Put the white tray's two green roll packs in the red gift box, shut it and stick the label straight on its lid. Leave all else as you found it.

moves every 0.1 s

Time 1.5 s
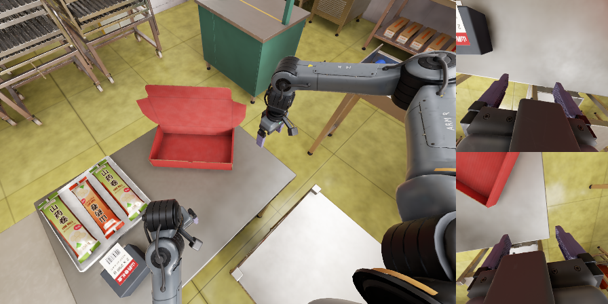C560 R542668363500600500574500567094e600570329 L464676276500600500574500567094e474651191 E458560

hold
L497501505501501501500
L493503513503503502460
L486506524506505503460
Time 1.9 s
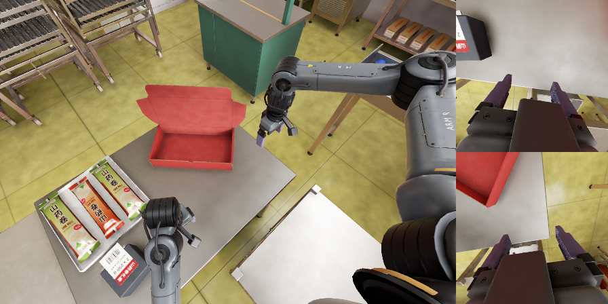C560 R542668363500600500574500567094e600570329 L462677280498600503576499565074e473650192 E458560

L480509534508507505460
L476510541510509506473
L475510545511511506500
L474511547511511507500
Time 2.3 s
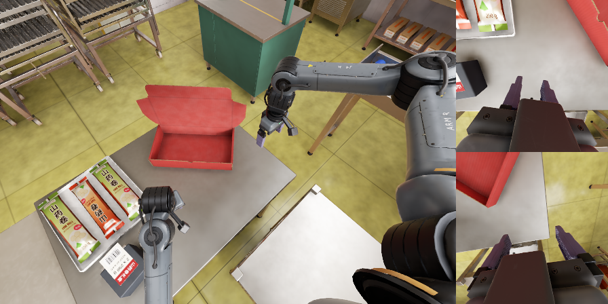C560 R542668363500600500574500567094e600570329 L452682298491598518585498553040e468648199 E458560

L474511548511511507500
L475510546511510507500
L476509543511509506500
L481507535509508505500
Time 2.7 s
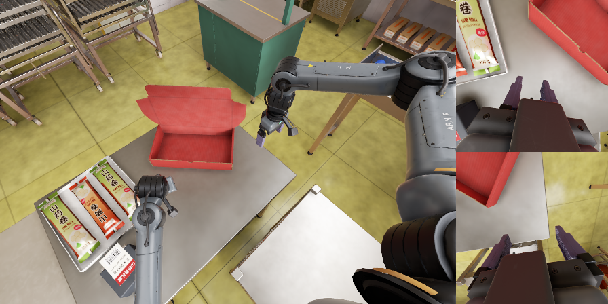C560 R542668363500600500574500567094e600570329 L442686315486593533591499542040e461642208 E458560

L487504524506506504500
L493503514504503502500
hold
hold
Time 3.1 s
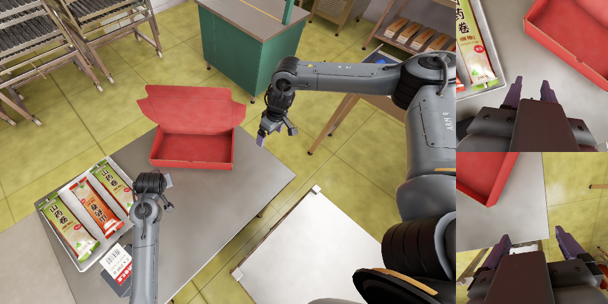C560 R542668363500600500574500567094e600570329 L438687323485591539593500537040e459640211 E458560

hold
B500499495
B500496483
B500492468
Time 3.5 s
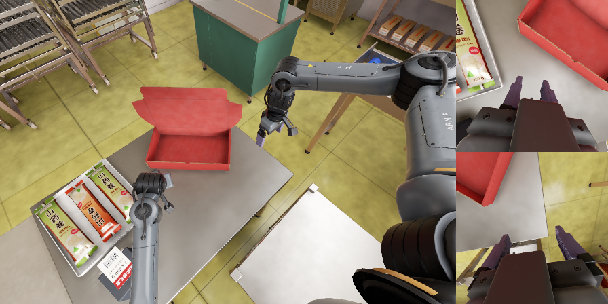C560 R541668363500600500574500567094e600570329 L438687322485591539593500537040e459640211 E458560

B500489453
B501486442
B502485434
B502484431
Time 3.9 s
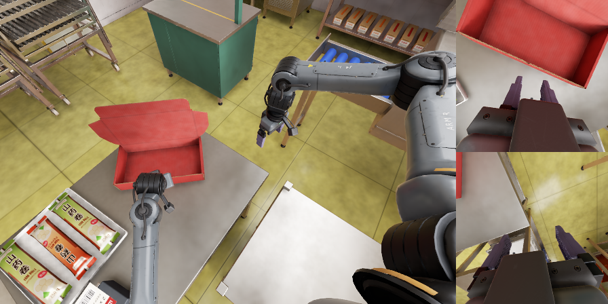C560 R542668363500600500574500567094e596570330 L438687323485591539593500537040e458640209 E458560

B502484433
L500500499 B502485439
B502488449
B501491462
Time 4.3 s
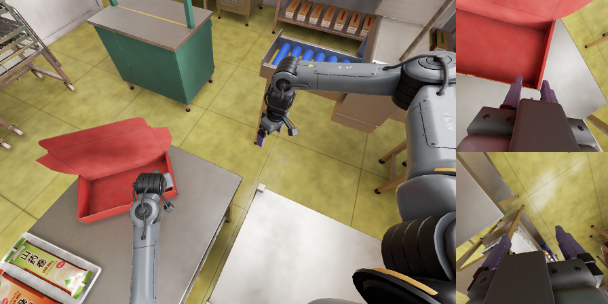C560 R542668363500600500574500567094e598570330 L438687323485591539593500537040e458640210 E458560

B501495477
hold
hold
hold
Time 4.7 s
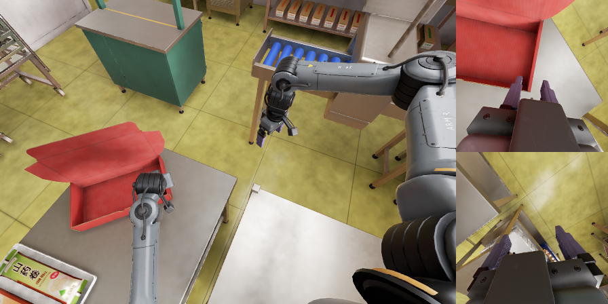C560 R541668363500600500574500567094e600570329 L438687322484591539593500537040e459640211 E458560

hold
hold
hold
hold
L499508504
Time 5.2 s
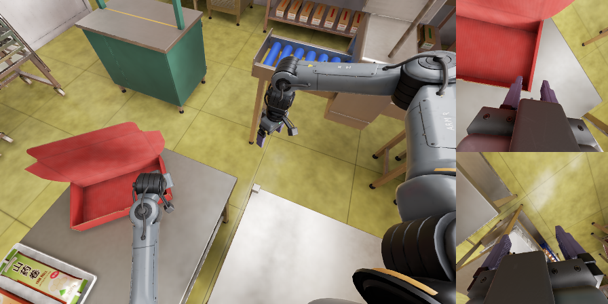C560 R542668363500600500574500567094e600570329 L438687322485591539593500537040e459640211 E458560

L497517508
L496523511
L496526513
L496528514
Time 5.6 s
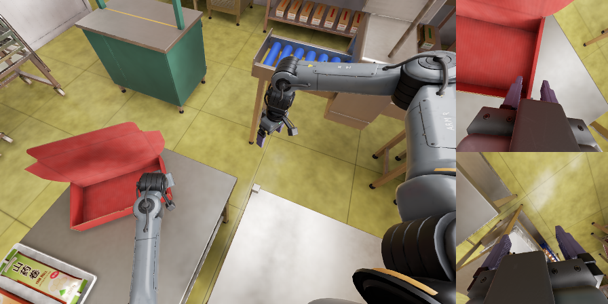C560 R542668363500600500574500567094e600570329 L437697327485591539593500537040e458636216 E458560

L496527513500501500460
L496522512
L497517509
L498510505
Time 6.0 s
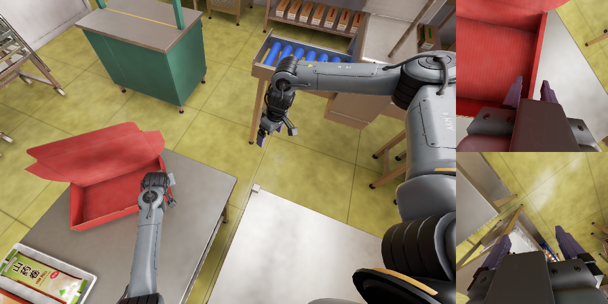C560 R542668363500600500574500567094e600570329 L435706332485591539593500536040e458628226 E458560

hold
hold
hold
hold
hold
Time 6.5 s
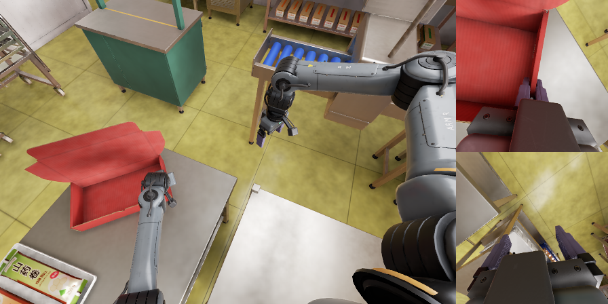C560 R542668363500600500574500567094e600570329 L435708332485591539593500536013e458627227 E458560

L500491500
L501483499
L503480498500499501500
L509481496500497501500
